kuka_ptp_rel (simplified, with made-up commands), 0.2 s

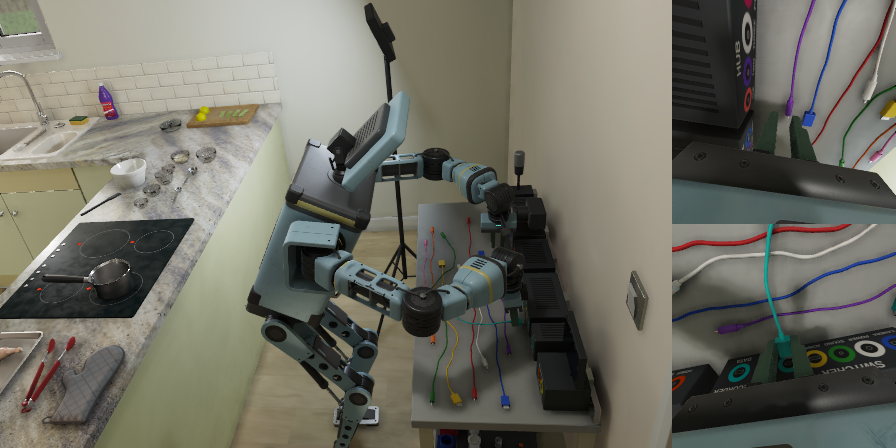R joints 109 37 -86 86 78 -83 49, 600 -215 51, 14 0 -99, 0 100 0, 19. L joints 113 20 -87 77 80 -97 143, 585 134 72, 1 16 -99, -100 5 0, 18. Torso joints 396. Base. Camera 412 -1521 1239, -19 83 -53, 98 14 -13

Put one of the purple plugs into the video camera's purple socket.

R: PTP_REL {A1 0.01, A2 -0.71, A3 0.10, A4 -1.63, A5 0.05, A6 0.08, A7 -0.93}
R: GRIP(0.0)
L: PTP_REL {A1 -1.45, A2 0.95, A3 -0.21, A4 1.10, A5 -0.82, A6 0.81, A7 2.27}
